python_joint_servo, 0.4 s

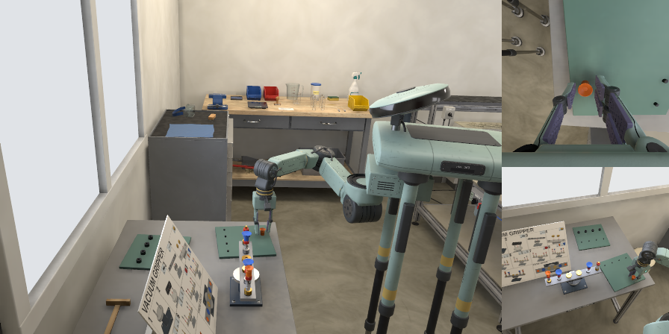R joints 67 98 -76 129 -75 95 -46, 587 -6 41, 0 0 -100, 94 34 0, 33. Torso joints 617. Base. Camera 345 1441 860, 19 -91 -36, -98 -22 4
arm.servo_j([1.162, 1.713, -1.335, 2.247, -1.311, 1.661, -0.805])
arm.gripper.move(0.033)
torso.move(0.617)
base.move(0.000, 0.000, 0.000)

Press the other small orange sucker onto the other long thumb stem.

arm.gripper.move(0.000)
